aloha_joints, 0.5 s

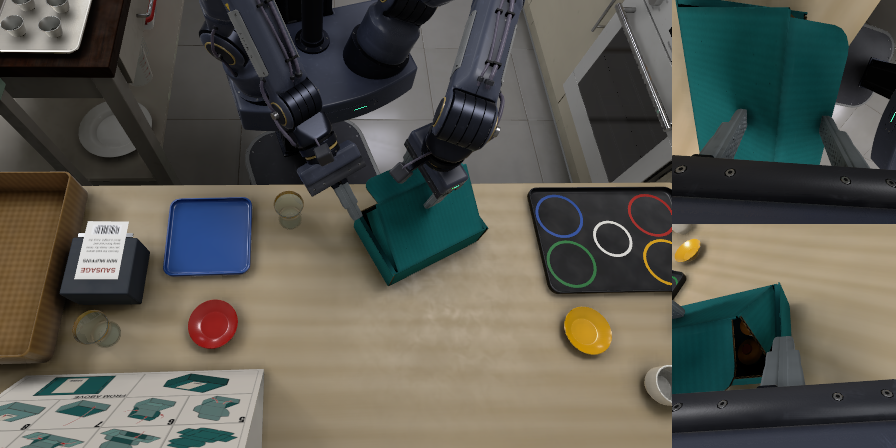R joints -45 23 -34 123 -13 -8 19, 511 -90 118, 71 27 -65, 17 -96 -21, 0. L joints -16 44 17 68 -24 87 -44, 506 36 153, -13 -2 -99, -98 -16 13, 75. Torso joints 480. Base. Camera 834 -274 875, -37 17 -91, 32 94 5
[-0.272, 0.769, 0.302, 1.181, -0.424, 1.517, -0.775, 0.68, -0.778, 0.402, -0.597, 2.155, -0.232, -0.134, 0.328, 0.00, 0.480, 0.000, 0.000, 0.000]

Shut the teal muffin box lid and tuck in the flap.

[-0.272, 0.757, 0.302, 1.212, -0.429, 1.487, -0.767, 0.68, -0.291, 0.444, -0.077, 1.958, -0.266, 0.188, 0.311, 0.00, 0.480, 0.000, 0.000, 0.000]
